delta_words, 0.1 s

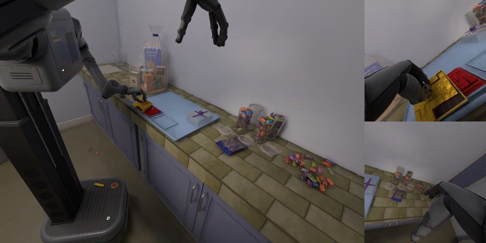R 53 53 525, 1 100 0, 98 -1 18, 96, tips 17 -11 123, 29 104 124, 6 105 125, -18 105 121. L -240 516 1042, 35 89 28, -67 45 -59, 11, tips 16 -35 123, 25 -63 124, 6 -62 124, -14 -42 57. Base. Camera 1345, 4 54 84, 100 -8 0

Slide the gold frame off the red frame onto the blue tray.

R right 0t500500501i500500500m500499500r500500500 L right 1 up 4 close 11t503479491i499511496m500512495r500501500
